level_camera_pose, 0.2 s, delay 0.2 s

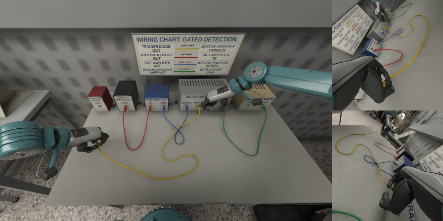R 206 440 378, 0 100 0, -99 0 16, 8, tips 18 31 107, 18 63 108, 7 43 74. L -258 456 213, -8 99 7, -70 -1 -72, 0, tips 18 -37 106, 19 -54 108, 7 -44 64. Base. Head 0 49. Camera 515, 0 76 65, 100 0 0
R552610344500600500401500516008t500500500i500500500m500500500 L436614303492599507430499428000t500500500i500500500m500500500 B500500500 E500500

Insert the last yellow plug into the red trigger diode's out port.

L433614308494600507422499437000t500497499i501504498
